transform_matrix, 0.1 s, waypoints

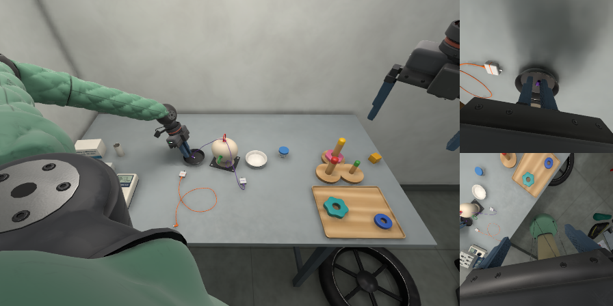R 543 13 537, 0 0 -100, 0 -100 0, 110. L 527 665 36, 7 -35 -94, 91 41 -8, 16. Camera 123 59 777, 52 45 -73, 65 -76 0
right matrix: 1.000 0.000 -0.003 0.543 0.000 -1.000 -0.002 0.013 -0.003 0.002 -1.000 0.537; gripper: 0.110
left matrix: -0.411 0.909 0.072 0.527 0.844 0.409 -0.347 0.665 -0.345 -0.082 -0.935 0.036; gripper: 0.016

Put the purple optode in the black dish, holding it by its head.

right matrix: 1.000 0.000 -0.001 0.543 0.000 -1.000 -0.002 0.013 -0.001 0.002 -1.000 0.537
left matrix: -0.410 0.909 0.072 0.527 0.844 0.409 -0.347 0.667 -0.345 -0.081 -0.935 0.050
